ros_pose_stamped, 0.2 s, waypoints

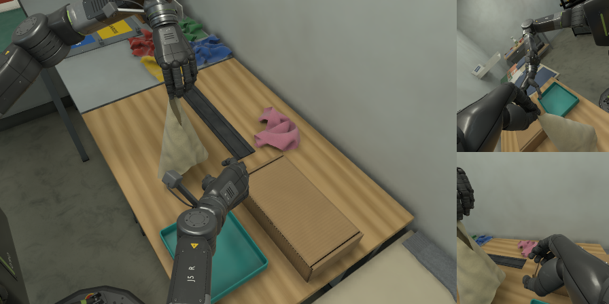R 528 -81 210, 19 75 -64, 96 -2 26, 34, tips 14 23 124, 21 71 125, 4 71 125, -13 72 122, -28 74 110. L 516 83 335, -4 -18 -98, 22 96 -18, 0, tips 13 -48 123, 22 -51 126, 5 -53 127, -13 -47 122, -27 -49 109. Base. Camera 286 -503 841, 35 55 -76, 84 -54 0
right_pose: {position: {x: 0.5284, y: -0.0811, z: 0.2098}, orientation: {x: -0.606, y: -0.671, z: -0.377, w: 0.201}}
right_gripper: {position: 0.0337}
right_thumb: {thumb_x: 0.0145, thumb_y: 0.0227, thumb_z: 0.1240}
right_index: {index_x: 0.0208, index_y: 0.0714, index_z: 0.1251}
right_middle: {middle_x: 0.0038, middle_y: 0.0715, middle_z: 0.1252}
right_ring: {ring_x: -0.0127, ring_y: 0.0720, ring_z: 0.1218}
right_little: {little_x: -0.0280, little_y: 0.0736, little_z: 0.1096}
left_pose: {position: {x: 0.5164, y: 0.0826, z: 0.3352}, orientation: {x: -0.114, y: -0.989, z: 0.090, w: 0.008}}
left_gripper: {position: 0.0000}
left_thumb: {thumb_x: 0.0126, thumb_y: -0.0478, thumb_z: 0.1228}
left_index: {index_x: 0.0217, index_y: -0.0513, index_z: 0.1260}
left_middle: {middle_x: 0.0051, middle_y: -0.0529, middle_z: 0.1272}
left_ring: {ring_x: -0.0126, ring_y: -0.0470, ring_z: 0.1218}
left_little: {little_x: -0.0272, little_y: -0.0486, little_z: 0.1092}
base: {forward: 0.0000, left: 0.0000, turn_left: 0.000}

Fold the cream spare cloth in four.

right_pose: {position: {x: 0.5248, y: -0.0777, z: 0.2051}, orientation: {x: -0.617, y: -0.673, z: -0.372, w: 0.170}}
right_thumb: {thumb_x: 0.0146, thumb_y: 0.0232, thumb_z: 0.1241}
right_index: {index_x: 0.0208, index_y: 0.0706, index_z: 0.1251}
right_middle: {middle_x: 0.0039, middle_y: 0.0707, middle_z: 0.1252}
right_ring: {ring_x: -0.0127, ring_y: 0.0712, ring_z: 0.1217}
right_little: {little_x: -0.0280, little_y: 0.0730, little_z: 0.1096}
left_pose: {position: {x: 0.5172, y: 0.0938, z: 0.3182}, orientation: {x: -0.096, y: -0.990, z: 0.100, w: 0.007}}
left_thumb: {thumb_x: 0.0188, thumb_y: -0.0743, thumb_z: 0.1079}
left_index: {index_x: 0.0188, index_y: -0.0307, index_z: 0.1164}
left_middle: {middle_x: 0.0047, middle_y: -0.0405, middle_z: 0.1206}
left_little: {little_x: -0.0273, little_y: -0.0486, little_z: 0.1092}
